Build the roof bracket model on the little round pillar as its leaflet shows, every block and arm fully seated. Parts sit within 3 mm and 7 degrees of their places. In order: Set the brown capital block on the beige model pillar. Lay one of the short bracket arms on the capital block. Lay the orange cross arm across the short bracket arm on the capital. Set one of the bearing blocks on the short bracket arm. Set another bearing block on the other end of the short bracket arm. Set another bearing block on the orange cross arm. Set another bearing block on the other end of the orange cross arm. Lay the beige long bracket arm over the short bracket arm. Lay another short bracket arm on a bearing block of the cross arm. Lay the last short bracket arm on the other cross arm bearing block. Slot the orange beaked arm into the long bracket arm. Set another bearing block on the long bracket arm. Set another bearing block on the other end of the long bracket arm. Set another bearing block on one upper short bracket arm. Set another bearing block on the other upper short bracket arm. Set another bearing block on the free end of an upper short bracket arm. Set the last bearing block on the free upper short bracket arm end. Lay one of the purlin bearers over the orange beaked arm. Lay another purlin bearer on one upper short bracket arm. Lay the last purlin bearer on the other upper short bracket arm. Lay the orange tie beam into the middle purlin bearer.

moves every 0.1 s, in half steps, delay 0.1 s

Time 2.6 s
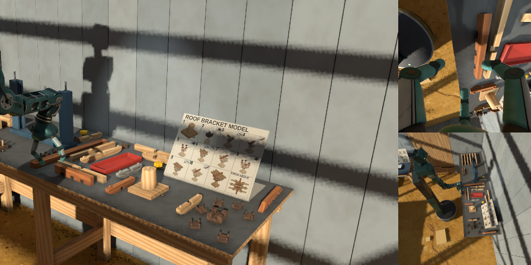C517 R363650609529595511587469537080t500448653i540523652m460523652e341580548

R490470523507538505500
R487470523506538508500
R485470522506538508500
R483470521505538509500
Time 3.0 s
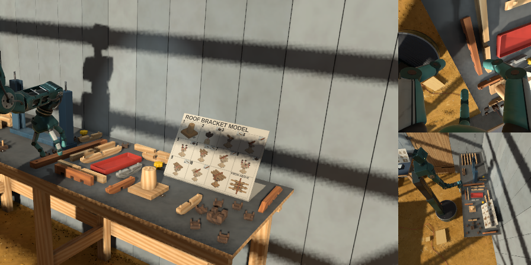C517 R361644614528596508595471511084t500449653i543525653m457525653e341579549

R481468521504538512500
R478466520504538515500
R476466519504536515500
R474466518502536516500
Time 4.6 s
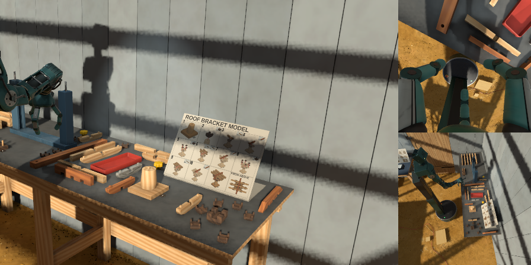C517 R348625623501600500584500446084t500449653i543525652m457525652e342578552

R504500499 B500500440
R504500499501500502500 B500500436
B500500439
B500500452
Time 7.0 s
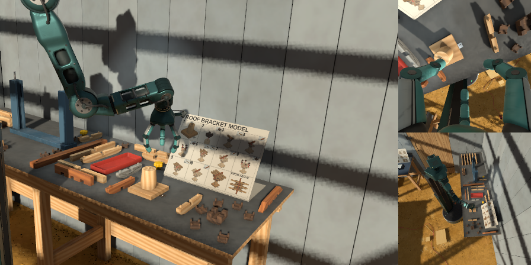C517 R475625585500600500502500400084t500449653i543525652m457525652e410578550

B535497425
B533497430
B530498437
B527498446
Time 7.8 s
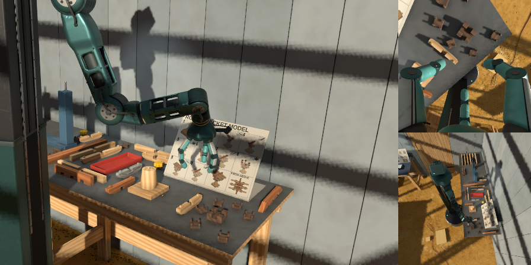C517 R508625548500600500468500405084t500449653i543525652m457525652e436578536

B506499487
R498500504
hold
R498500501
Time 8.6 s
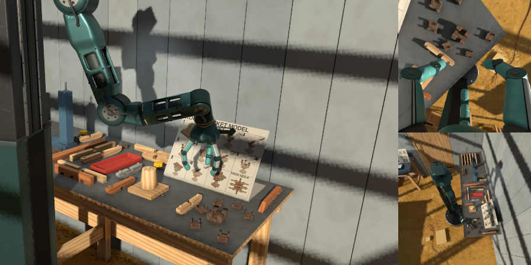C517 R510625545501600500465500406084t500449653i543525652m457525652e439578534

hold
B500500500
R500508500e500508500
R500522500e500522500
R500540500e500538500
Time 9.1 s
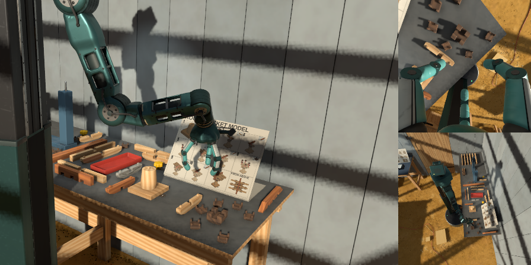C517 R510625545501600500465500406084t500449653i543525652m457525652e439579534

R500552500e498546501
R500558500e498548501
R500550500e500546500
R500546500e500544500
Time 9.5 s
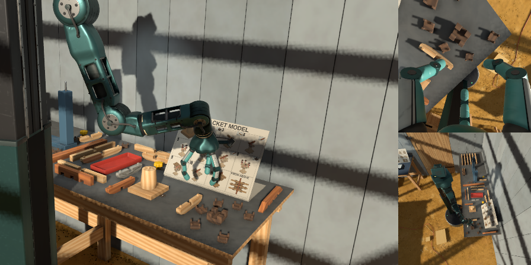C517 R510635545501600500465500406084t500449653i543525652m457525652e439587534

R500540500e500544500
R500538500e500544500
R500528500e502542499
R500514500
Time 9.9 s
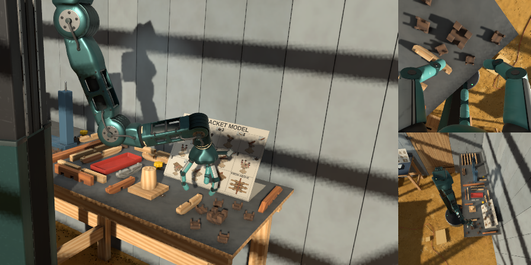C517 R510644545501600500465500406084t500449653i543525652m457525652e439596534

hold
hold
hold
hold
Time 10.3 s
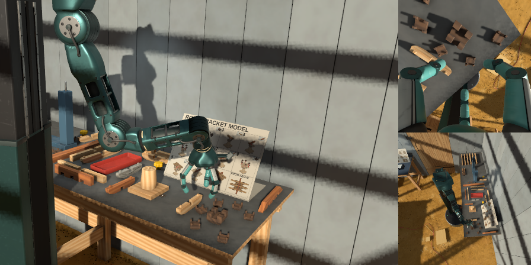C517 R510646545501600500465500406084t500449653i543525652m457525652e439599534

R519500508500516500500
R538500516500532500500
R549500520500540500500
R549502520500540500500
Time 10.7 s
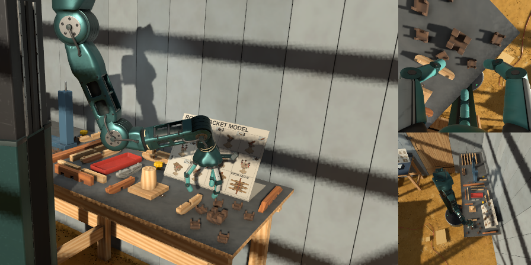C517 R515646547500600500452500412084t500449653i543525652m457525652e441599535

R548508518500540500500
R544516516500540500500
R533530512500540500500
R523540510499538498500
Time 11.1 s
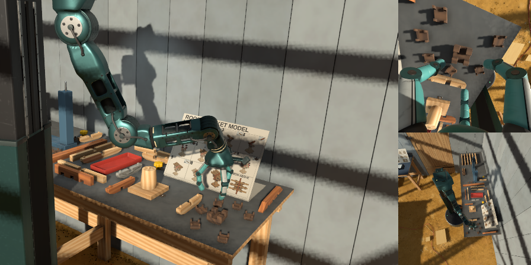C517 R525648550499600500429499429084t500449653i543525652m457525652e446596537

R512550506500530497500
R505552503500520497500
R500536500500510500500
R499514498500504500500
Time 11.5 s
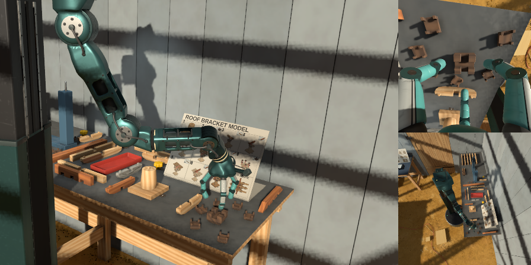C517 R527658551500600500417500444084t500449653i543525652m457525652e447596539

hold
hold
R501520502
R501542502
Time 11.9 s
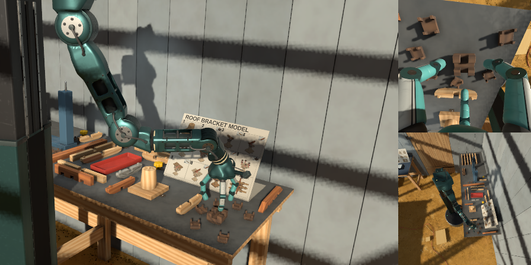C517 R527659551500600500417500445084t500449653i543525652m457525652e447596539

R501554502499500498500
R500556500
R500550500
R500538500
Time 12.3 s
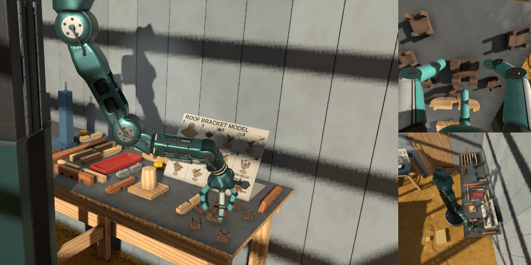C517 R527670551500600500417500445084t500449653i543525652m457525652e448596539

R502520499
hold
hold
R498500501
hold
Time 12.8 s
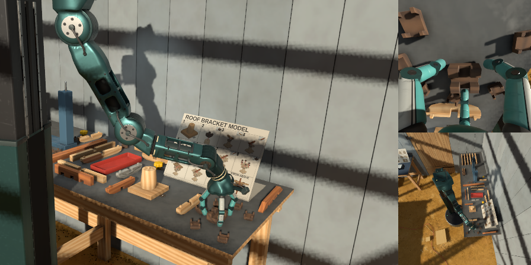C517 R527674551500600500417500445084t500449653i543525652m457525652e450595539

hold
Rt500505500i496497500m504497500
hold
Rt500505500
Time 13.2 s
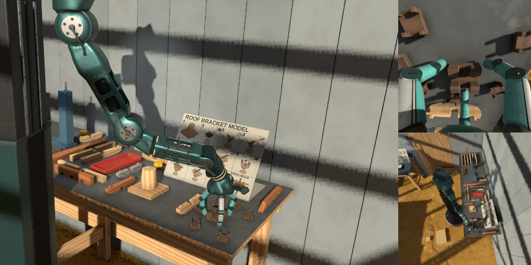C517 R527674551500600500417500445080t500452653i542524653m458524653e450595539

Rt500505500i496497500m504497500
Rt500506500i496497500m504497500
Rt500506500i496497500m504497500
Rt500506500i496497500m504497500
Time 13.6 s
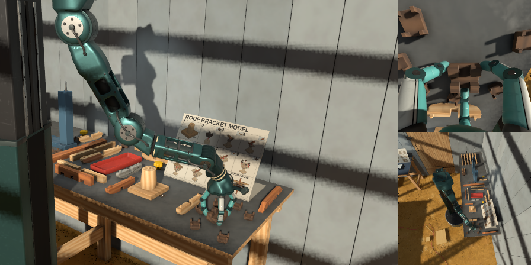C517 R527674551500600500417500445068t500458653i537521653m463521653e450595539

Rt500501500i499500500m504497500
Rt500500499m505497500
Rt500504499i497498499m502499499
Rt500509498i492495498m505497498
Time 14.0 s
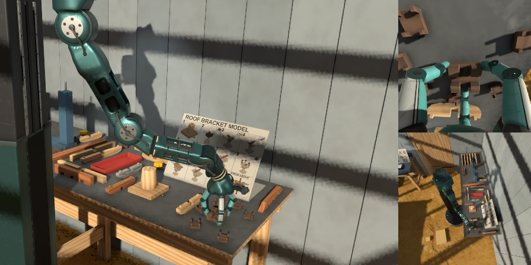C517 R527674551500600500417500445065t500459653i537521653m467519653e450595539

Rt500510498i489494498m506496498
hold
Ri490494498
Ri491494498
Ri491494498
R500486500
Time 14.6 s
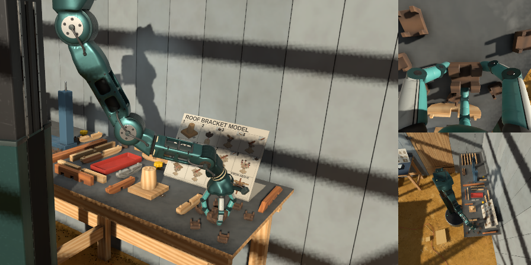C517 R527674551500600500417500445062t500461653i536521653m468519652e450595539

R500460500
R500440500
R500432500i491493498
R499446498i491493498
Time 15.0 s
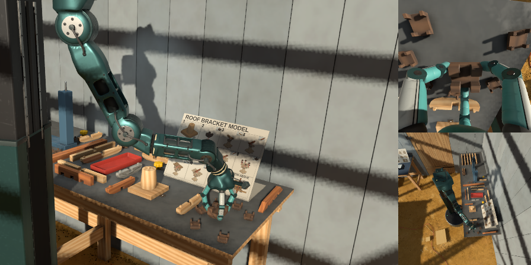C517 R527667551501600500417500445062t500461653i536521653m468519652e448596539

R500472500i491493498
Ri491493498
R503500500500498500500i491493498
Ri491493498
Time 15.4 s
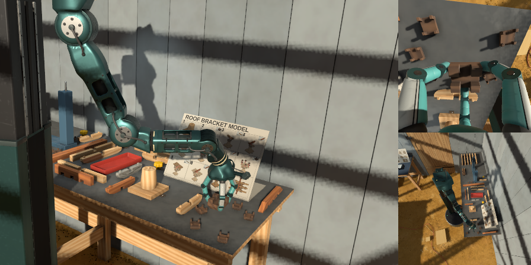C517 R527660551500600500417500445062t500461653i536521653m468519652e446596539

Ri491493498
Ri491493498
R497480502500492500500i491492498
R491444507500478500500i491492498
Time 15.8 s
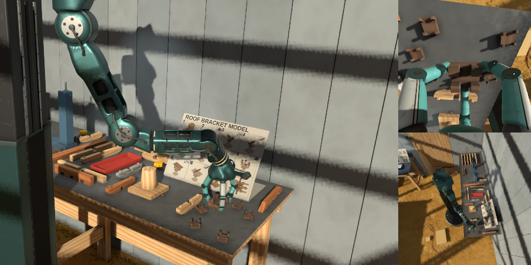C517 R527660551501600500417500444062t500461653i536521653m468519652e447596539

R481416515500466500500i492492498
R466410524500462500500i492492498
R450420537501460502500i492492497
R439432546500458503500i492492497m505497499
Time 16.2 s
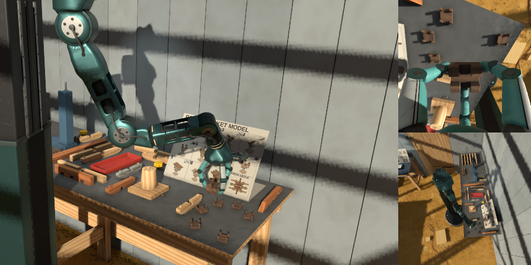C517 R522644555502600500432501426062t500461653i536521653m468519652e445597539

R431444552500458503500i492492498
R425454557500458503500i492492498
R420464560500458503500i492492498
R420472563501458502500i492492498m505498499
